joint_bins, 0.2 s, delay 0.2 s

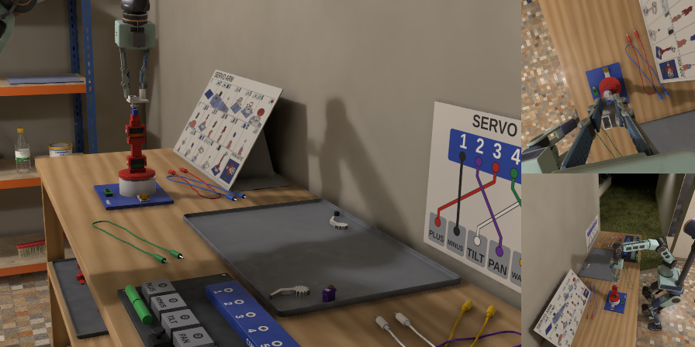R joints -48 35 -27 57 23 87 118, 508 363 297, 0 15 -99, 100 -4 -1, 26. Torso joints 287. Base. Camera 91 -1402 540, 39 88 -25, 91 -40 1

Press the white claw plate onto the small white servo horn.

128 129 128 127 128 128 129 0 128 128 128 128
